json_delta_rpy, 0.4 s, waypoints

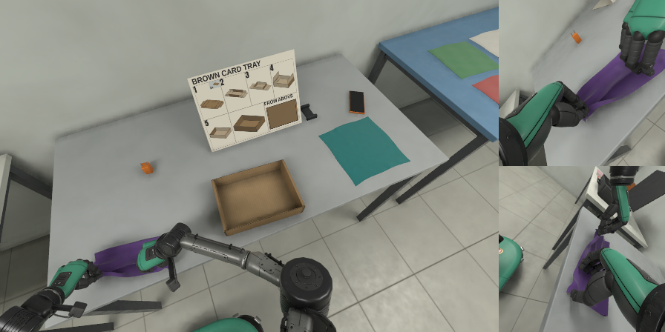R 429 -57 820, 1 3 -100, 15 99 3, 46, tips 15 16 125, 21 77 125, 4 78 125, -13 77 122, -27 80 109. L 464 127 839, 3 -1 -100, -96 28 -3, 0, tips 15 -46 124, 22 -51 126, 4 -48 125, -13 -47 121, -28 -49 109. Base. Camera 220 -313 1601, 49 -15 -86, -35 -94 -4

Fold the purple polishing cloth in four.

{"right": {"position": {"x": 0.0, "y": 0.5, "z": -8.1}, "thumb": {"thumb_x": 0.2, "thumb_y": 0.0, "thumb_z": 0.0}, "index": {"index_x": 0.1, "index_y": 0.5, "index_z": 0.4}, "middle": {"middle_x": -0.8, "middle_y": 0.3, "middle_z": 0.2}, "little": {"little_x": -0.2, "little_y": 0.2, "little_z": 0.2}}, "left": {"position": {"x": -0.2, "y": 0.1, "z": 0.2}, "thumb": {"thumb_x": 6.1, "thumb_y": -39.5, "thumb_z": -25.8}, "index": {"index_x": -4.0, "index_y": 25.7, "index_z": -13.9}, "middle": {"middle_x": 2.2, "middle_y": 12.9, "middle_z": -7.4}, "ring": {"ring_x": 0.0, "ring_y": -0.2, "ring_z": 0.4}, "little": {"little_x": 0.1, "little_y": -0.6, "little_z": 0.0}}, "base": {"forward": 0.0, "left": 0.1, "turn_left": 0.0}}
